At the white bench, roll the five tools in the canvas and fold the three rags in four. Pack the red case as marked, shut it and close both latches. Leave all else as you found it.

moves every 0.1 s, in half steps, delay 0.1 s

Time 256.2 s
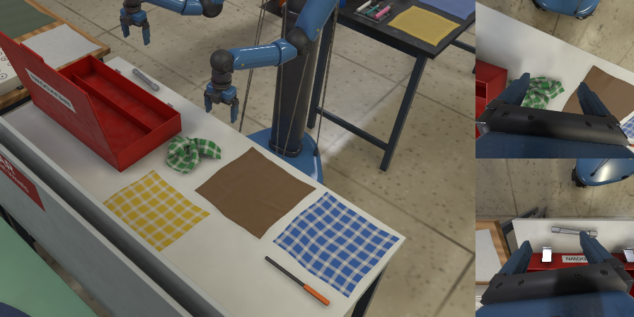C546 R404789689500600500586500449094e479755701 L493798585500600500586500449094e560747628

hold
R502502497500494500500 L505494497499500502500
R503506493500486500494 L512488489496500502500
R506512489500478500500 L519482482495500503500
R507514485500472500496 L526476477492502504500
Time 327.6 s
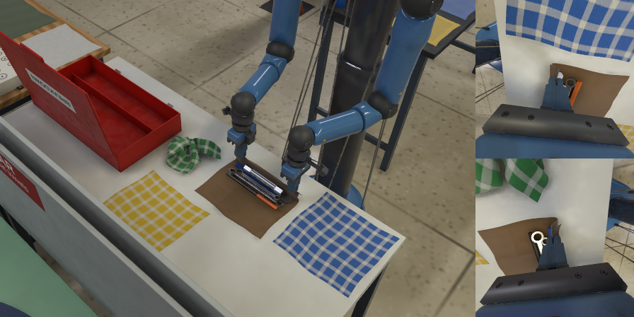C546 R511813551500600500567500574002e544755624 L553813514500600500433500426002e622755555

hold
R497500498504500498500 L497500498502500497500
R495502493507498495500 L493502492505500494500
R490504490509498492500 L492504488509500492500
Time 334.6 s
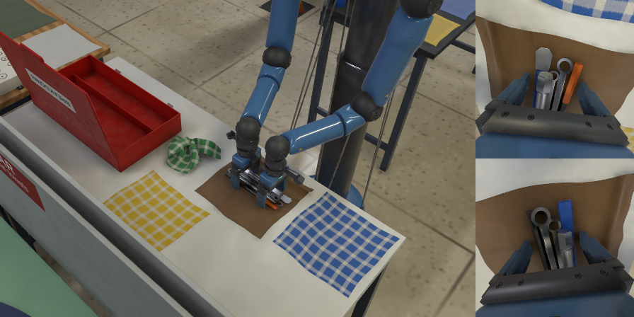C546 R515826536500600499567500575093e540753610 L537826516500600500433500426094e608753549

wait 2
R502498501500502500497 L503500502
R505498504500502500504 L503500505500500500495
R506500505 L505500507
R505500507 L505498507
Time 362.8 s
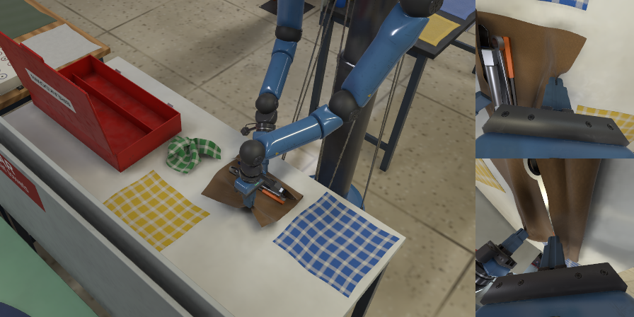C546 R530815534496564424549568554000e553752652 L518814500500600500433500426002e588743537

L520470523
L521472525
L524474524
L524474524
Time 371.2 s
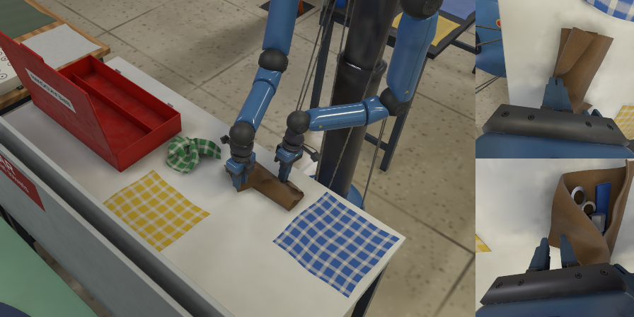C546 R511824527500600500567500575023e537749601 L547822533487598485434480428002e632755559

R504514498
hold
R500500500500500500497
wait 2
R500500500500500500508
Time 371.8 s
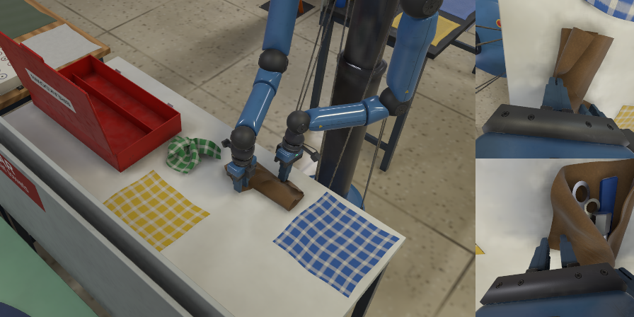C546 R511826526500600500567500575023e537749600 L547822533487598485434480428002e632755559

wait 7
R502502501
R500504500
hold
R502504501500500500495
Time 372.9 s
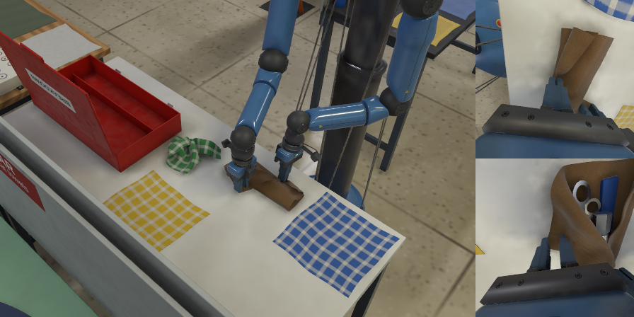C546 R511826526500600500567500575021e537749599 L547822533487598485434480428002e632755559

hold
hold
hold
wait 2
R499504502500502500495
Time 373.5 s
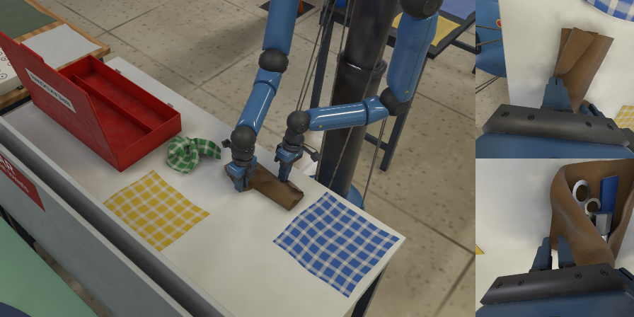C546 R512826526500600500567500575016e537749599 L547822533487598485434480428002e632755559

R500506503
R502504501500500500500
hold
R500506503500500500497
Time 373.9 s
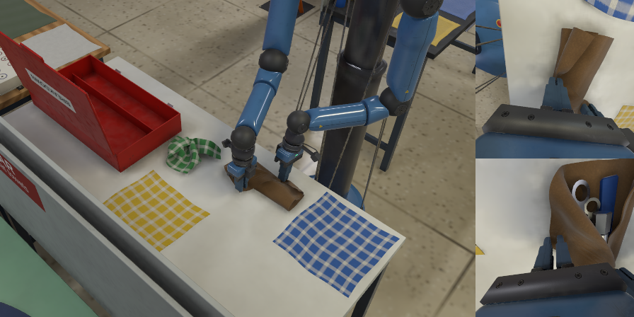C546 R512826526500600500567500574012e537749600 L547822533487598485434480428002e632755559

hold
hold
hold
R500504503500500500497
hold
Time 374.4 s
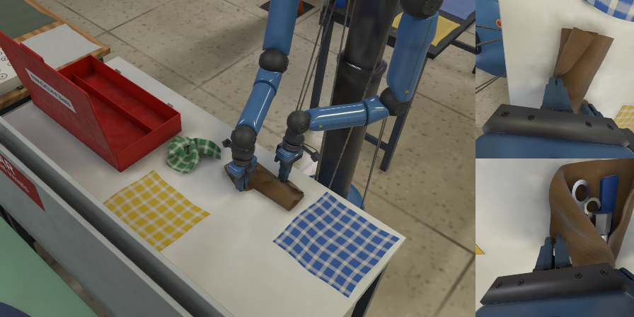C546 R512826526500600500567500574008e537749600 L547822533487598485434480428002e632755559

R502506501500500500505
hold
R500504503503500500495
hold
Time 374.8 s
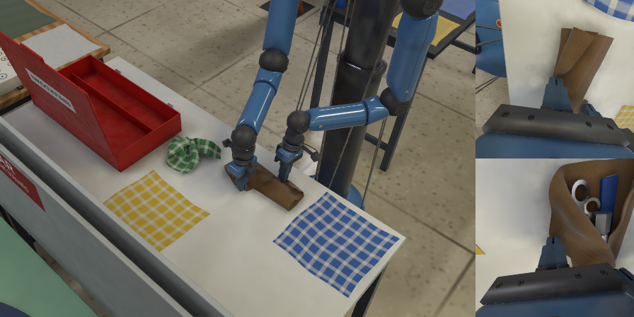C546 R512826526500600499567501574003e537749600 L547822533487598485434480428002e632755559

R502504501500498500500
R502506501
R502506501500500500500
R500504503
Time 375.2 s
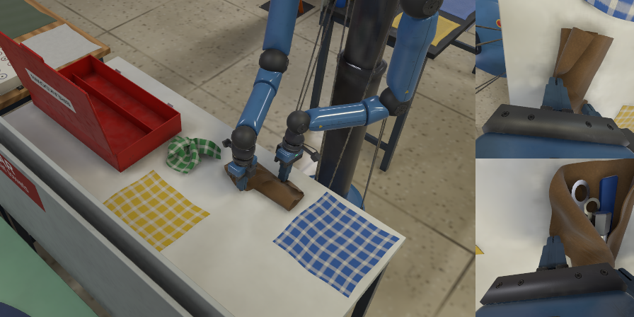C546 R512826526500600500567500575000e537749600 L547822533487598485434480428002e632755559

hold
hold
hold
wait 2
R497486500498500496500
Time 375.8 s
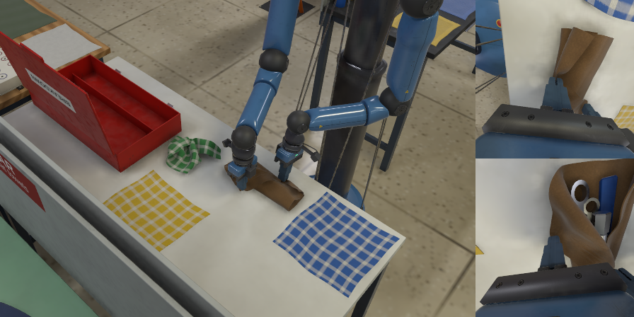C546 R512826526500600500567500574000e537749600 L547822533487598485434480428002e632755559

R493474502495500493500
R483466505493500489500
R476466511490500484500
R466472517486500479500
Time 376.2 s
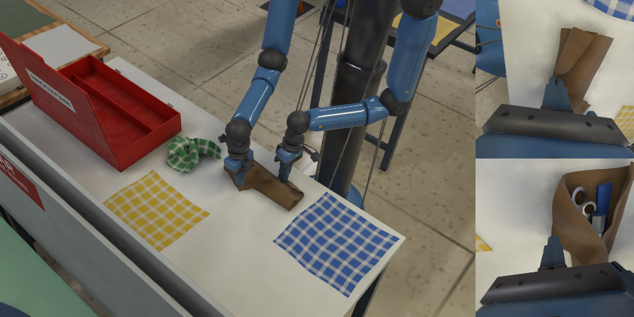C546 R509820527506600495567499574000e536750602 L547822533487598485434480428002e632755559

R461480520486500476500
R460484522484502475500
R460486524483502476500
R463496530484502475500
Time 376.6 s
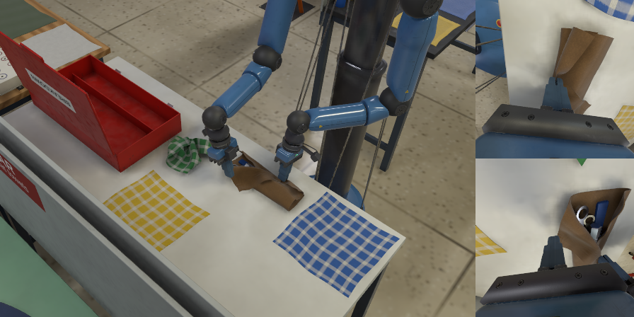C546 R501816532524596483567496574000e532750607 L547822533487598485434480428002e632755559

R467506535486502476500
R471510536487502477500
R475512534488502480500
R480510528490500484500
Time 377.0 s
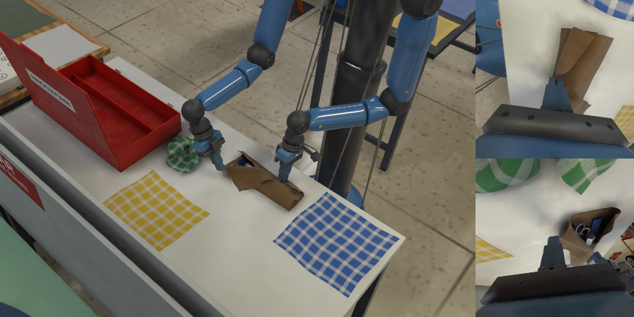C546 R494817539541587473567492574000e526750610 L547822533487598485434480428002e632755559

R484508520493500487500
R491504511
R499500504498500499500
hold
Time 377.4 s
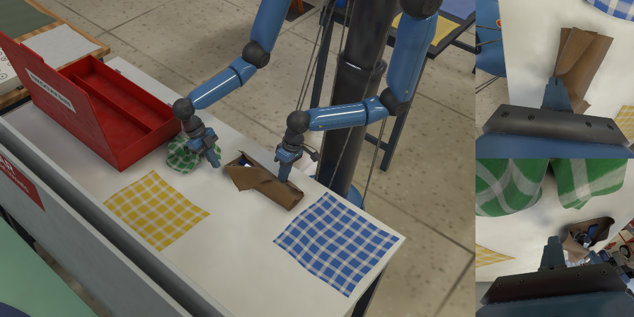C546 R491819543548582469566490574000e523749610 L547822533487598485434480428002e632755559

R500500500
hold
R500502500
R506508502503500500500
R512514504507500501500
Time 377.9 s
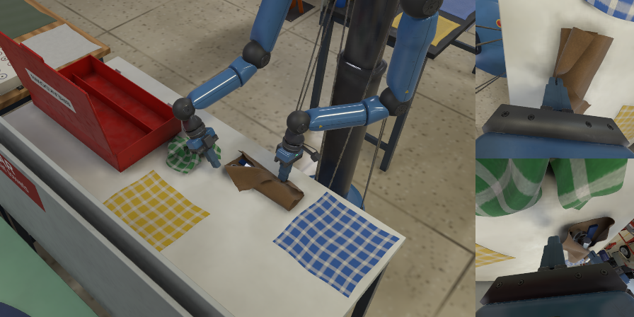C546 R491819543548582468566490574000e523749611 L547822533487598485434480428002e632755559

R516522505510500500500
R519526505511500499500
R524516496510500497500
R528504484505500497500
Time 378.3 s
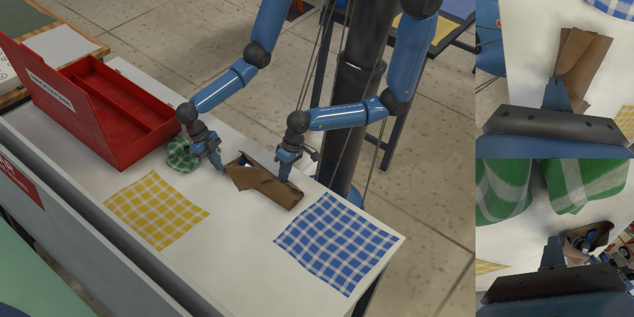C546 R494823544548584474566485573000e523749609 L547822533487598485434480428002e632755559

R527500478505500497500
R527500478505500497500
R527498476504500495500
R526498474502500497500
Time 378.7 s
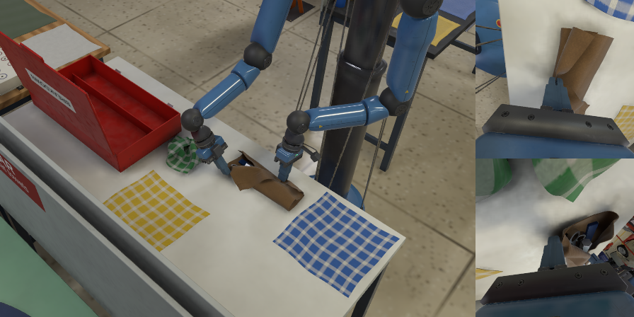C546 R500824540550584478566480573000e524749607 L547822533487598485434480428002e632755559

R526498474502500497500
R526498477502500497500
R523496477502500497500
R522490479505500497500
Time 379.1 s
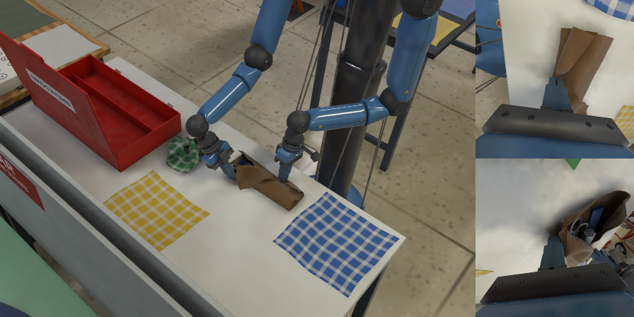C546 R506824534552583480565476572000e524748603 L547822533487598485434480428002e632755559

R518480487507500495500
R517472495505500494500
R513470503
R512470510501500498500
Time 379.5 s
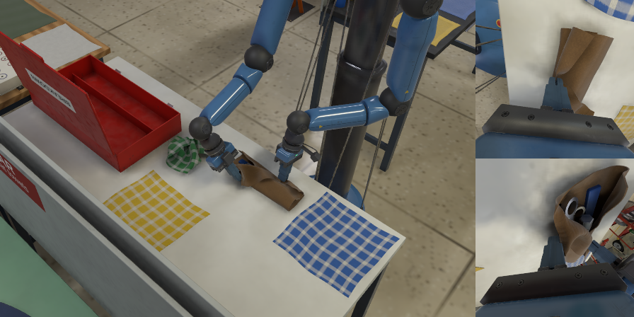C546 R510820531555582483564471571000e525747601 L547822533487598485434480428002e632755559

R512474517
R511478519501500498500
R509482517
R506486512
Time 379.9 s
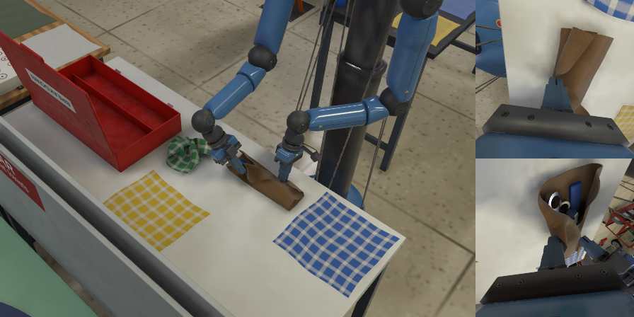C546 R513814534556582484564470571000e528749606 L547822533487598485434480428002e632755559

hold
R500498500
hold
hold
hold
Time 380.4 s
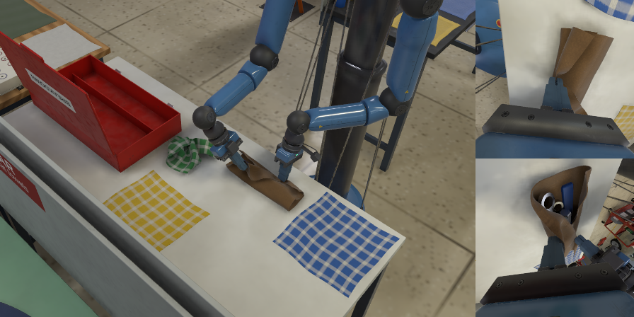C546 R514812536556581484564470571000e529750607 L547822533487598485434480428002e632755559

R505494507
R511490512
R518488517
R521486522499500502500
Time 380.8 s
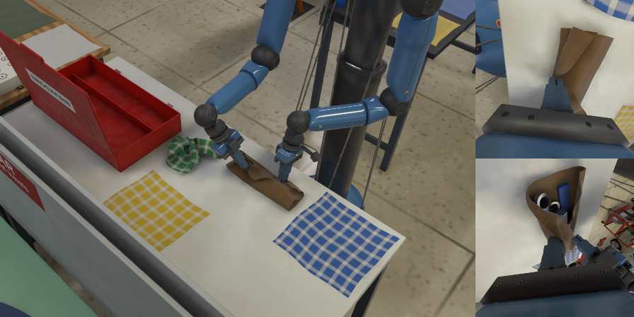C546 R515811538556581484564470571000e530751609 L547822533487598485434480428002e632755559

R521488525
R520492526496500502500
R519496528495498503500
R516500528496498505500
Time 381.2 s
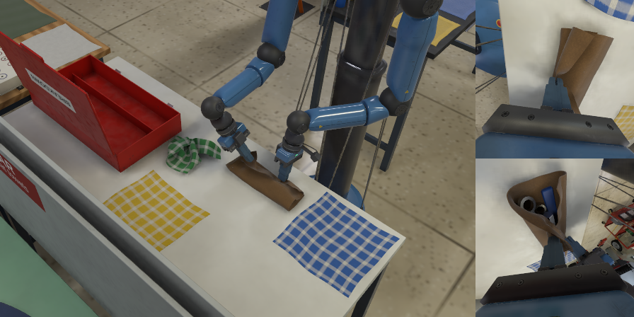C546 R520809543554582482565473571000e536753616 L547822533487598485434480428002e632755559

R515504530496500505500
R515508530498500506500
R513512528499498507500
R512516527499498507500
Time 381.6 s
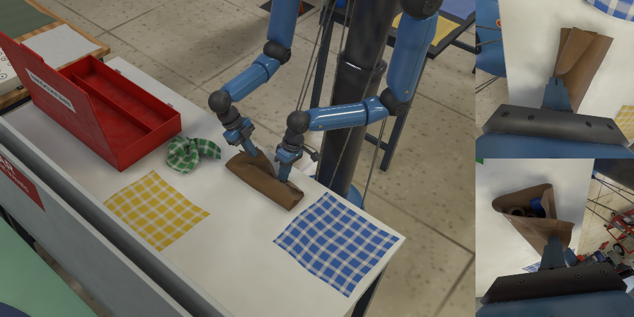C546 R523810550551584481565477572000e541755623 L547822533487598485434480428002e632755559

R510520526498500509500
R507522523497500510500
R505524519496498512500
R503524515496498512500
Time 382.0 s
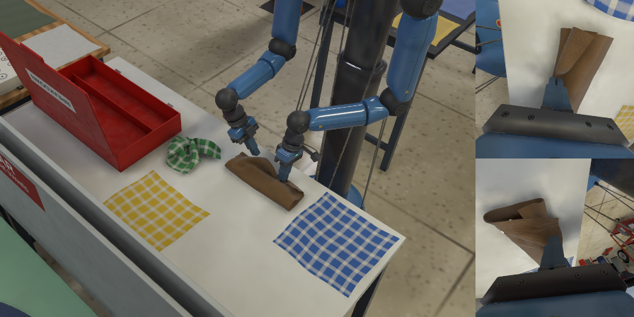C546 R525815555545587480566483573000e546755630 L547822533487598485434480428002e632755559

R503520512497500510500
R501514508497500507500
R501508506
hold
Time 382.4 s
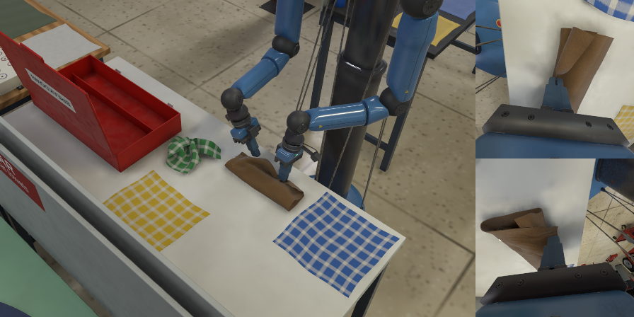C546 R525819558539589477566490574000e550755634 L547822533487598485434480428002e632755559

R500500500502500501500
hold
hold
L500500500500500500522
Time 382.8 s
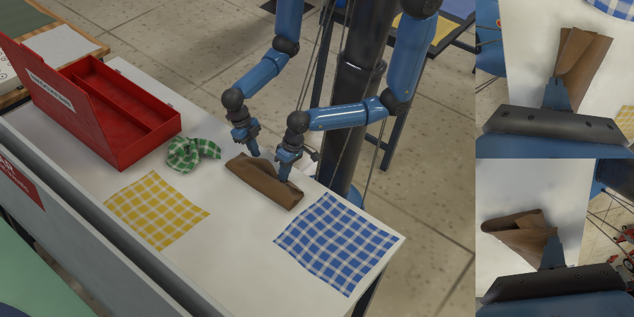C546 R525819558538590478567490574000e550755634 L547822533487598485434480428002e632755559

hold
hold
hold
hold
hold
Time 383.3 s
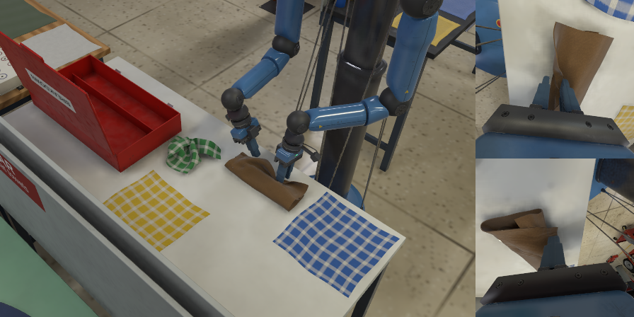C546 R525819558538590478567490574000e550755634 L547822533487598485434480428024e632755559

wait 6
L503484502500498500503
L507468503500498500507
L509456502
L508450496502500497513
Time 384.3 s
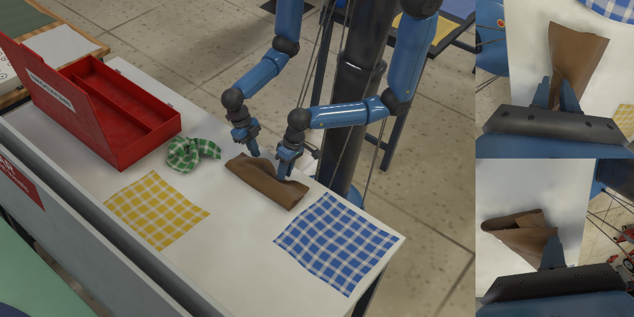C546 R525819558538590478567490574000e550755634 L548818534487598485435480427024e633755560

L506452479507500495500
L503458461509500492505
L501460454510500490500
L502460456510500490505
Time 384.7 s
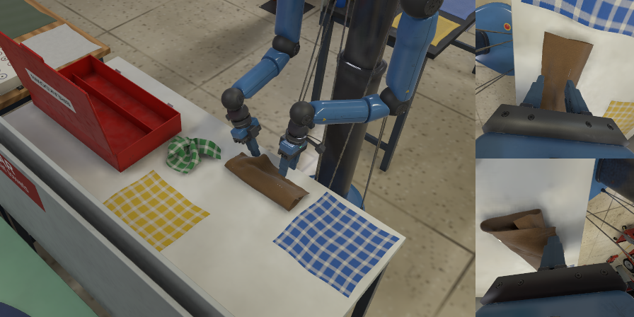C546 R525819558538590478567490574000e550755634 L549808529490599490434486426042e631755560

L501462460510500490500
L502466463507500491503
L502472471506500492500
L502478478505500494500
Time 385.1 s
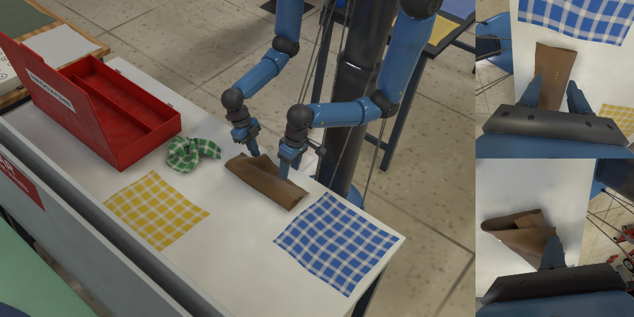C546 R525819558538590478567490574000e550755634 L550800520497600497433496426050e622755556

L500488487
hold
hold
L502500501
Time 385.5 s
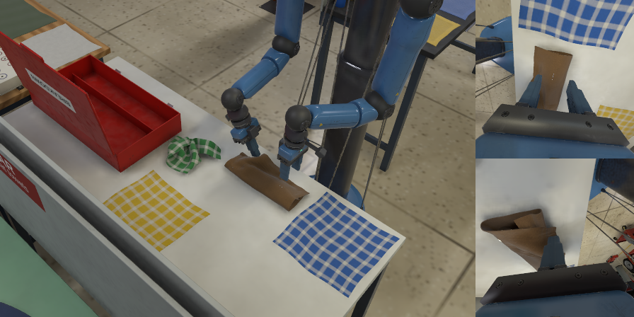C546 R525819558538590478567490574000e550755634 L550797517500600500433500426050e619755554

hold
hold
R504500501493500505500 L497506500500500500495
R510498503487500510500 L496510502500500500486
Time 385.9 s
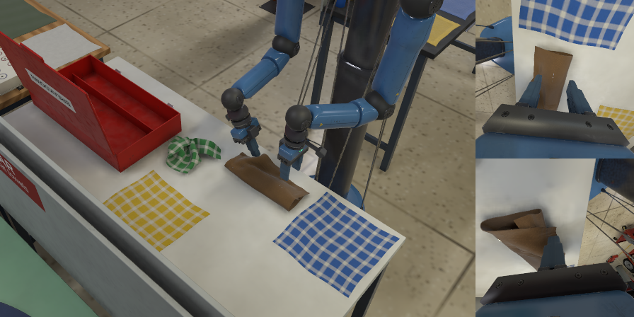C546 R525819558538590477567491574000e550755634 L550797517500600499433500426050e619755554

R515498507483500515500 L495514503
R515496507478500518500 L495518503500500500477
R517496508477500520500 L493518502
R518496507477500520500 L493518502502500501480
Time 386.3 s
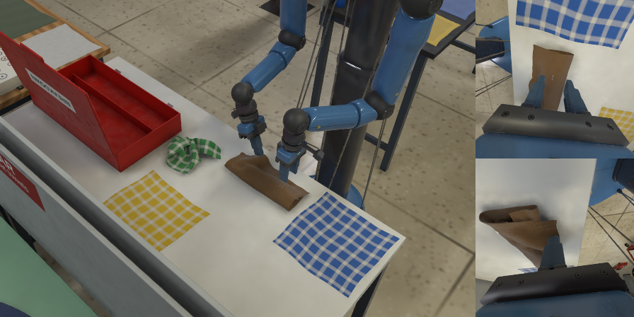C546 R528818559527589464567510574000e556754643 L549801517500600500433500426032e619755554

R519496505478500521500 L493520502
R519498502480500522500 L493520502500500500494
R522506495481502523500 L492518504
R528514487484506523500 L491516505500500500496
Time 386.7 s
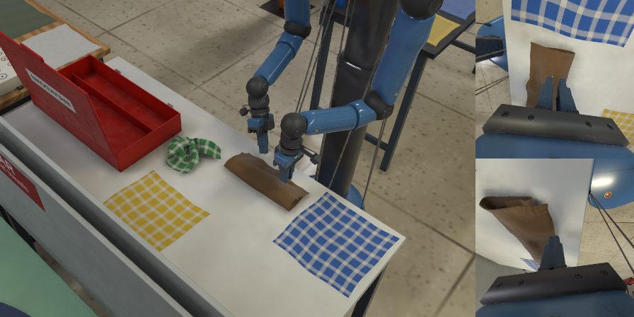C546 R532818560512586450563532571000e562750656 L547805518500600500433500426013e618755554

R531516484486506524500 L491516505
R531516484486506527500 L491516505
R529514482486504524500 L492516504
R528510484487504520500 L492514504500500500492
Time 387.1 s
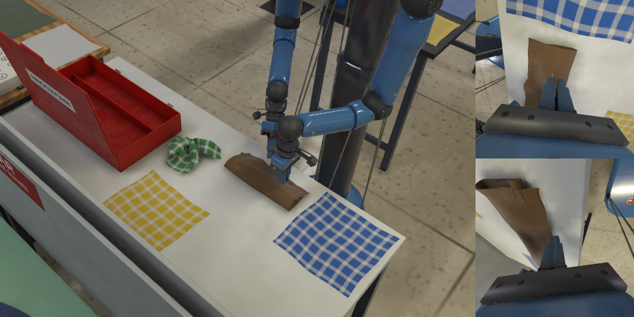C546 R539822556493580441557552564000e553748665 L545809519500600500433500426008e617754553

R523508487489504517500 L495512503
R516506490492502514500 L496508502
R509502495 L499506502
R503500500499502502500
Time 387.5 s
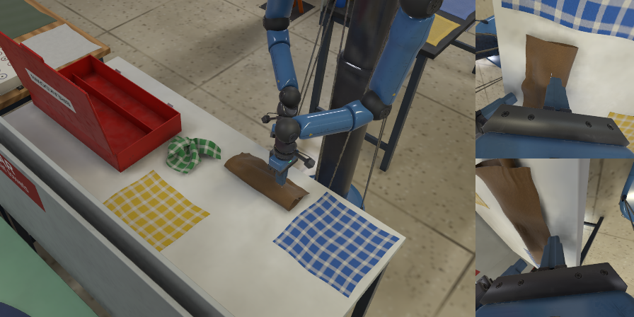C546 R544823553483574435552563558000e542749664 L544811520500600500433500426000e616754553

R500500500
hold
R500498497500500500514 L500498500
R502496491502502504500 L504496495503500505500
R505492481502506507536 L507496491510500510500
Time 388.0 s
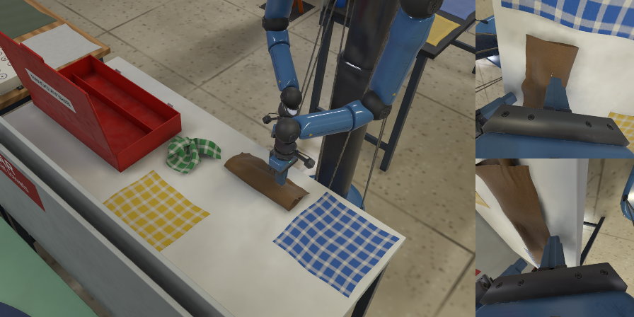C546 R544823553482574435552563558000e542749664 L544811520500600500433500426000e616754553

R507490472504508508500 L511496486513500516500
R507488465505508509540 L512494484515500517500
R507486462507510511540 L515494484516500518500
R509484463507510511540 L514494483516500518500
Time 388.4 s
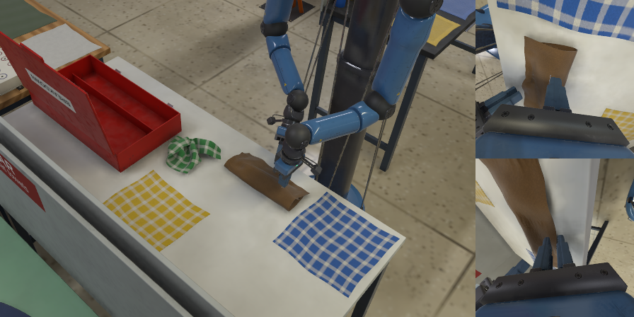C546 R545821547474574438551565557022e540751656 L546810517490599509433500426000e620755554

R507488472504508508534 L511494486512500514500
R505492481502506507500 L507496491510500510500
R502496491
L500498500
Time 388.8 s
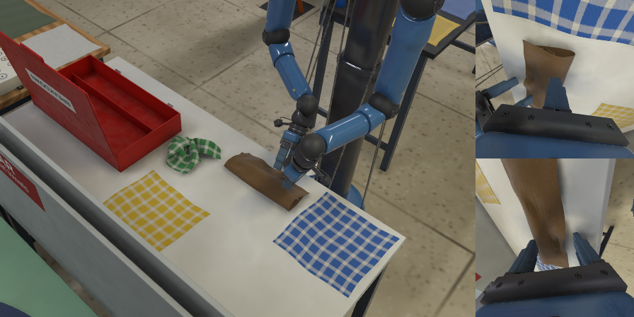C546 R547819541465574443550566556070e542753647 L548809514478596519433500426000e622755554

hold
hold
R498498496500500500505
R496496489502500501514
